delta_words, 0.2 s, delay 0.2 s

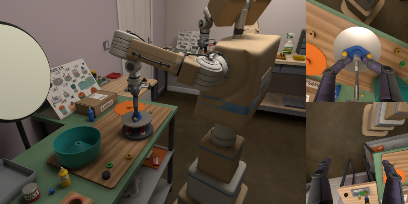R 323 339 1288, 0 100 0, -62 0 -79, 126, tips 0 -74 146, 0 74 147. L -95 487 901, 0 100 0, 2 0 -100, 25, tips 0 21 146, 0 -21 147. Base. Camera 1495, -1 45 90, 100 1 0

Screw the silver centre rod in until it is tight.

R right 0 L right 0 ccw 44 close 8t500496500i500505500 B500500500
